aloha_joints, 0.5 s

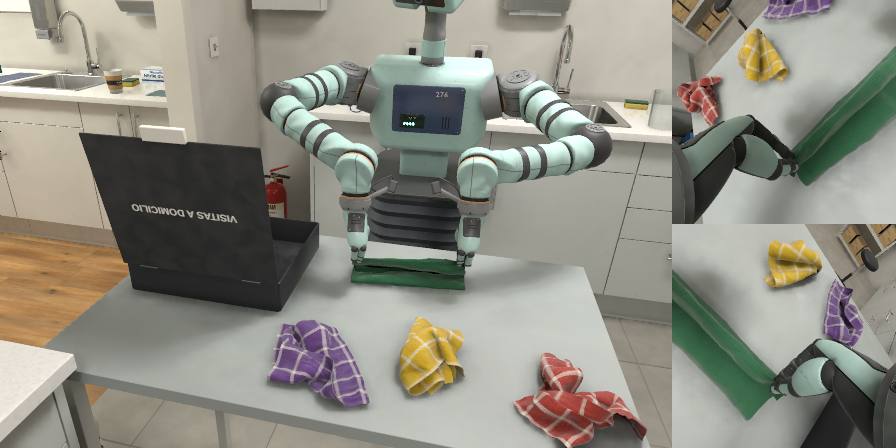R joints 91 43 -89 82 106 -78 76, 545 -107 60, -42 -5 -91, 90 10 -42, 0, tips 12 35 106, 14 45 106, 5 38 53. L joints 76 43 -68 91 99 -100 100, 518 107 60, -42 -5 -91, -90 -11 42, 0, tips 13 -32 105, 15 -42 105, 5 -38 53. Torso joints 250. Base. Camera 1502 36 598, -88 -18 -43, -20 98 1
[1.329, 0.754, -1.186, 1.583, 1.722, -1.739, 1.753, 0.00, 0.013, -0.032, 0.105, 0.015, -0.042, 0.105, 0.005, -0.038, 0.053, 1.586, 0.751, -1.555, 1.430, 1.850, -1.358, 1.318, 0.00, 0.012, 0.035, 0.106, 0.014, 0.045, 0.106, 0.005, 0.038, 0.053, 0.250, 0.000, 0.000, 0.000]

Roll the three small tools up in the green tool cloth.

[1.328, 0.854, -1.227, 1.902, 1.588, -1.769, 2.010, 0.00, 0.014, -0.050, 0.098, 0.017, -0.026, 0.098, 0.005, -0.038, 0.053, 1.617, 0.896, -1.595, 1.794, 1.595, -1.295, 1.608, 0.01, 0.014, 0.055, 0.098, 0.018, 0.026, 0.098, 0.005, 0.038, 0.053, 0.249, 0.000, 0.000, 0.000]
